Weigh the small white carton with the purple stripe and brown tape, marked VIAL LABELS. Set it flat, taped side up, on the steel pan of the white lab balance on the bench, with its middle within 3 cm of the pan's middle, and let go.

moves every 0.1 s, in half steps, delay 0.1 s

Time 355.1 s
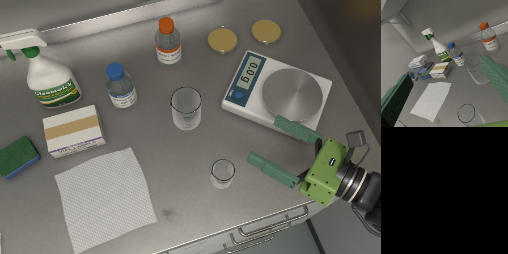C566 R530660318417510554554533577104e596550235

hold
R489504501500498498500
R474508504501496496500
R451516508502490492500
R425524510503486486500
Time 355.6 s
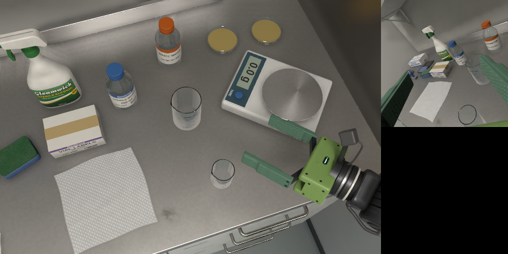C566 R526662319416511553553532579104e595551236

R405530515504480483500
R397530515503476478500
R397534517504474474500
R397532515506474475500
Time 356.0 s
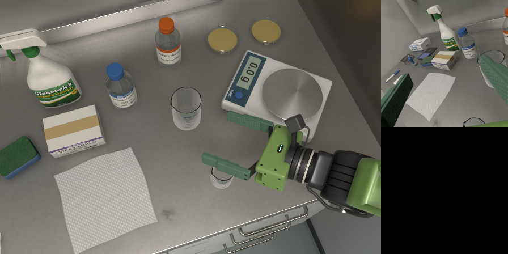C566 R506668322411522539544523587104e586556239

R399532516506472475500
R403532517505472472500
R407528518505472472500
R409528516506472475500
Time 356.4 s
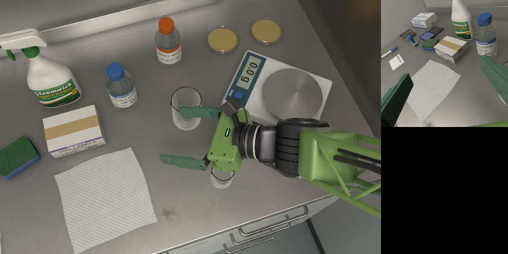C566 R485675326410538522528512595104e575563242

R411528517506472475500
R413528519506472475500
R413528519504472474500
R412532521504474474500
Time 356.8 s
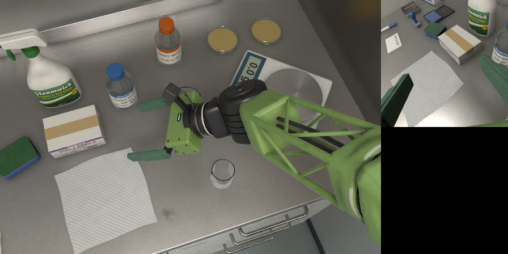C566 R466681330416554505508504600104e563572247

R408532522506474475500
R407532524506472475500
R411532525506474475500
R419530527505478479500
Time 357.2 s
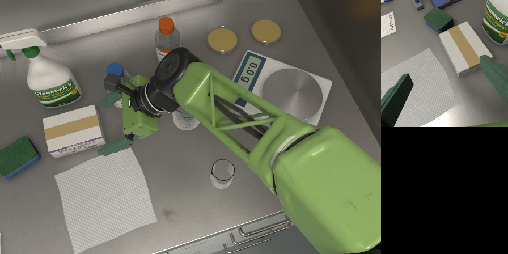C566 R446688335429570491488501599104e549589253

R425526527504480483500
R434526527504484484500
R438526524505486489500
R449522522504488491500
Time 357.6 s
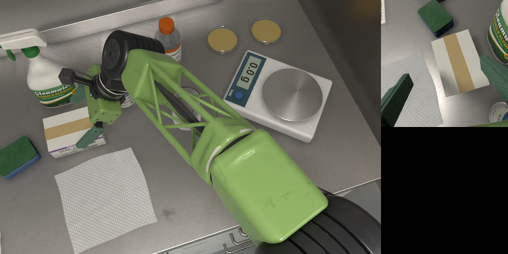C566 R431693340441579484475500597104e535611259

R462522521502490492500
R474514514501494496500
hold
R498500501
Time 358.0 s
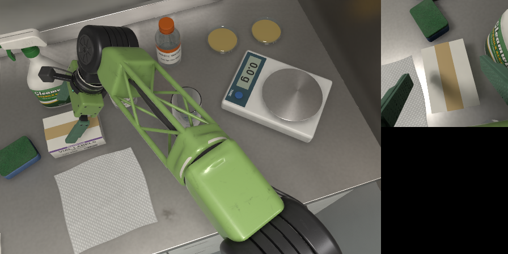C566 R424697344446582482468500595104e527632263

hold
hold
hold
hold
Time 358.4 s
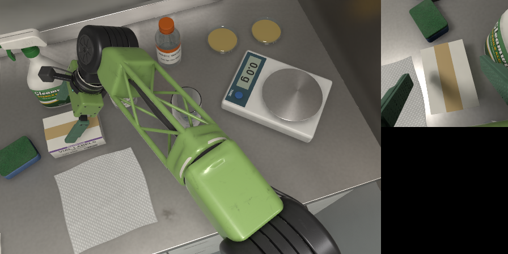C566 R424697344445582482469500595104e527633263

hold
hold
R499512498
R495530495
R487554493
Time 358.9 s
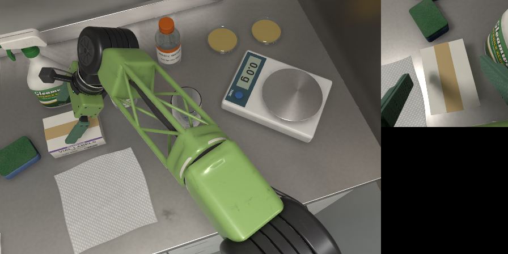C566 R423699344445582482469500595104e527633263

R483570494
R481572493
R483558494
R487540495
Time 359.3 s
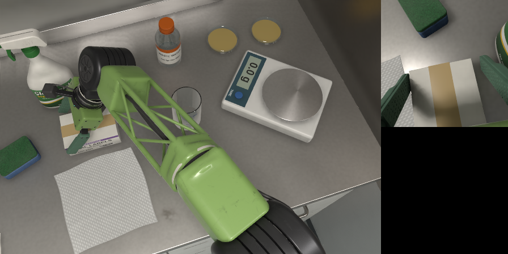C566 R420711343445582482469500595104e524639264

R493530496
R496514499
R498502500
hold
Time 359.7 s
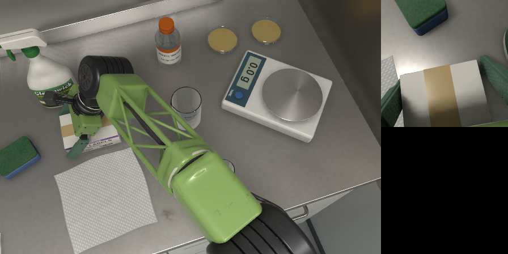C566 R418717342445582482469500595104e523643264

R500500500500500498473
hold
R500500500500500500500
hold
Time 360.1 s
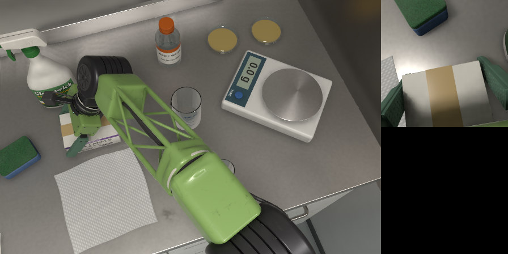C566 R418717342446582482469500595091e522644264

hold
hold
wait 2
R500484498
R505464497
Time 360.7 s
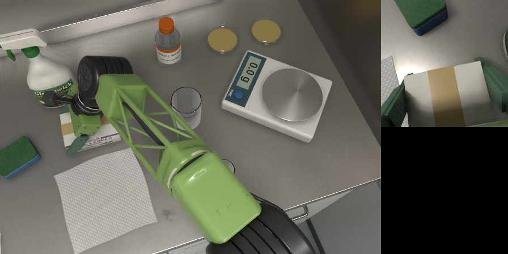C566 R418717342446582482469500595088e522643264

R515438491
R526422486500502500500
R542422480500508500500
R553430478500512498500
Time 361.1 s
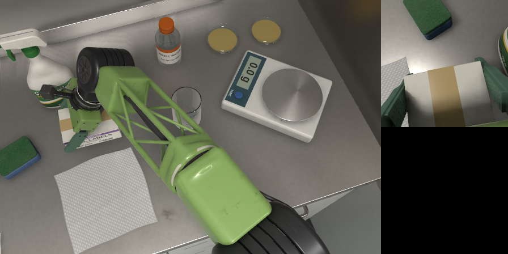C566 R421706340445582482469500595088e525632261

R566440477500516498500
R577446480499518498500
R589450481499520498500
R596456487500524498500
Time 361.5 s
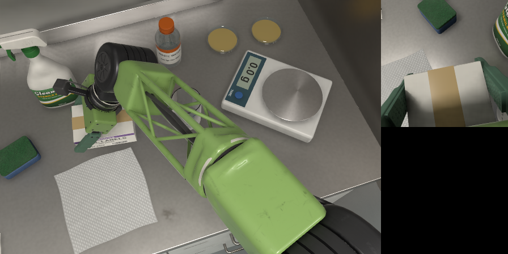C566 R434693335443582489480500598088e535604254

R602464488500526498500
R607468494500526498500
R607474500499526498500
R608478504499528498500
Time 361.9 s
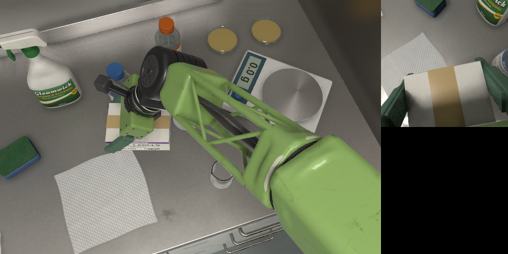C566 R456685333442582500499500600088e549582247

R609482509500530498500
R608486513500530498500
R609488517499530498500
R610492521498530500500
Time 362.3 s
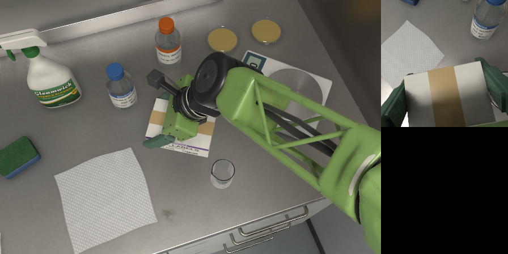C566 R479681335444582512521500598088e563568242

R609492525500530500500
R610496530500530498500
R607498533500530498500
R606502537500528498500
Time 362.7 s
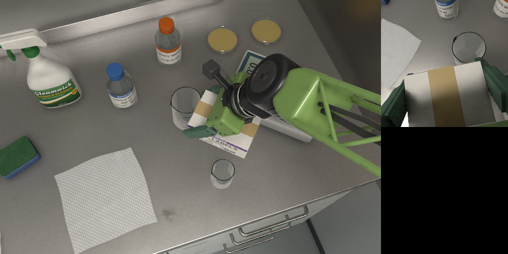C566 R502680340448582524542500591088e575560240

R605504541499528498500
R604506545498528500500
R603510549500528500500
R600514554500526498500
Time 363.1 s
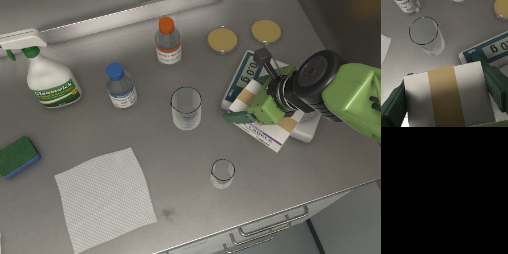C566 R525681348454582534560501580088e585558241

R595518559500524498500
R589526564500522498500
R581532564500520500500
R564544559500518500500
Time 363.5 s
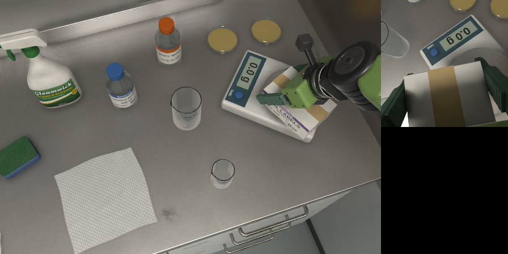C566 R546685361461582542573500568088e594561247

R544550548500514498500
R524542529
R510528511
hold
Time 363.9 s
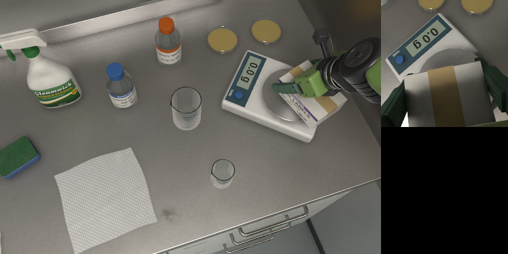C566 R556694371465582545579500561088e597568255

hold
R499500498
hold
R497500503
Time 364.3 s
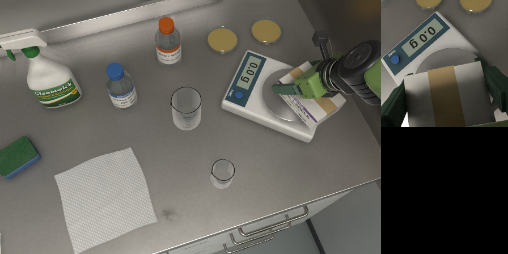C566 R556696371466582545580500561088e597569256

R490500514
R483506525
R477512533
R477518533
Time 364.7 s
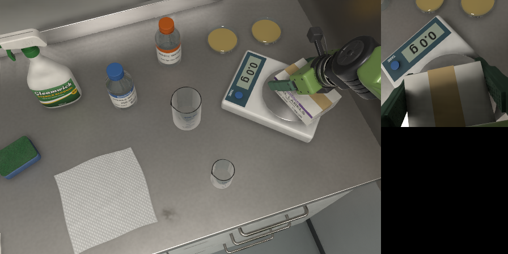C566 R553697375466582545579500561088e596571258

R484522523
R491522512
R497516505
R498516501500500502500
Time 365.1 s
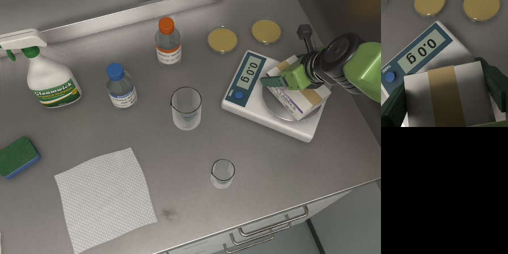C566 R550701379466582545579500561088e594577262

R500512500
R502506499
hold
R500502500
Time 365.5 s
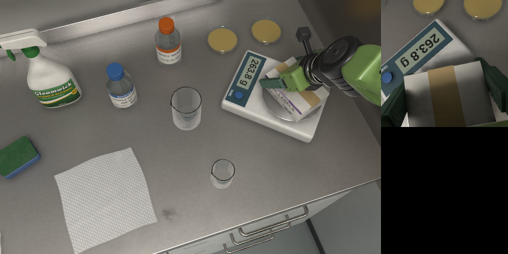C566 R550703379465582545579500561088e593579263

hold
hold
R500504500500500500516
hold
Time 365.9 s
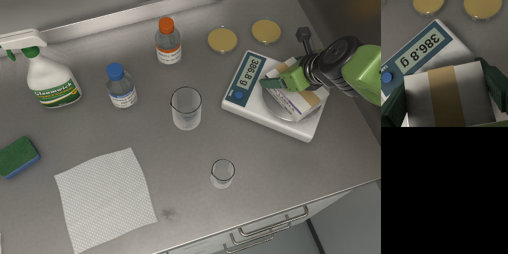C566 R550703379465582545579500561088e593579263

hold
R500498500
R503494497
R506484491
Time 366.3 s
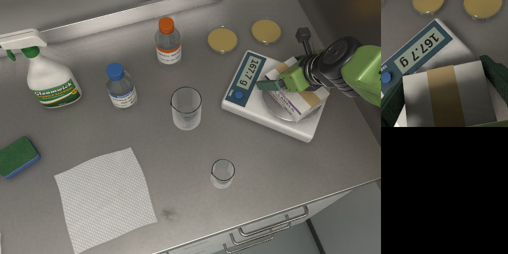C566 R550704379465582545579500561104e593579264

R512466484
R521446474
R527428468
R530414462
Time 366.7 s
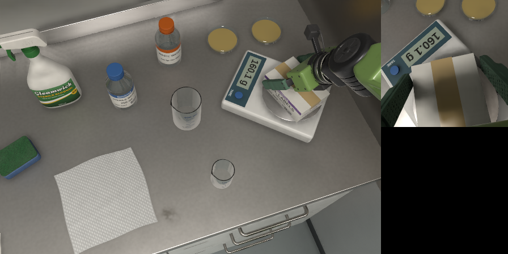C566 R553697376465582545579500561104e595573259

R528412464
R525416465
R519430474
R513452483
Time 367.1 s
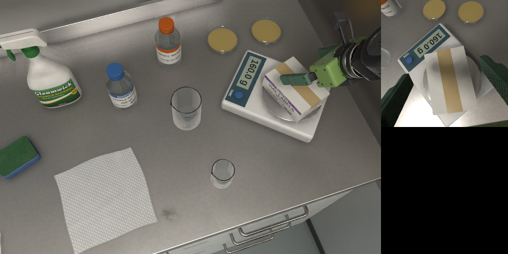C566 R559677368465582546580500561104e600560248

R508472492
hold
R500496498
hold
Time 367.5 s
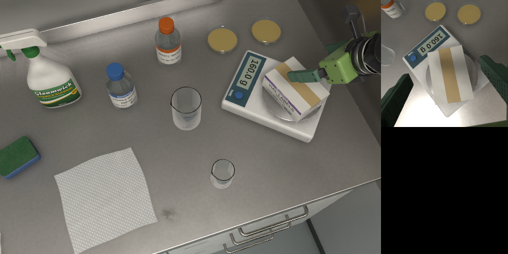C566 R561671366465582545579500561104e602555243

R500500500
hold
hold
R500502500
R500502502
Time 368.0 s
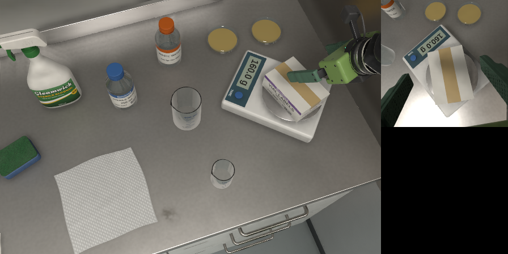C566 R561671366465582545579500561104e602555243

hold
R500500500
hold
hold
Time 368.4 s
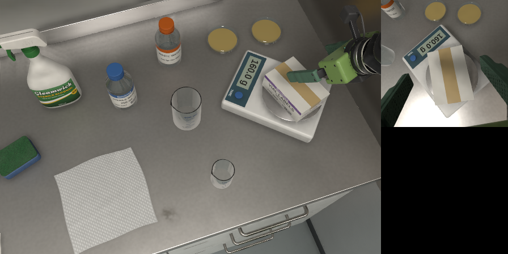C566 R561672366465582545579500561104e602556243

hold
hold
hold
hold
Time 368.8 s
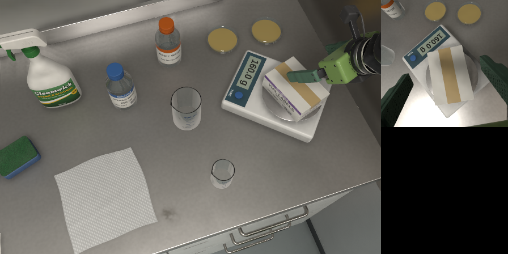C566 R561672366465582545579500561104e602556243

hold
hold
hold
hold
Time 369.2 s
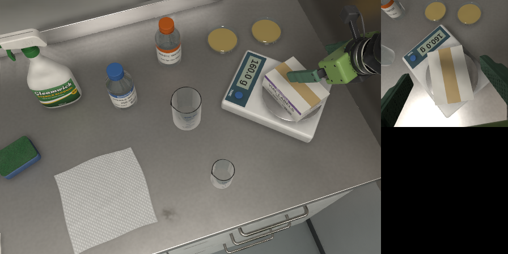C566 R561672366465582545579500561104e602556243

done
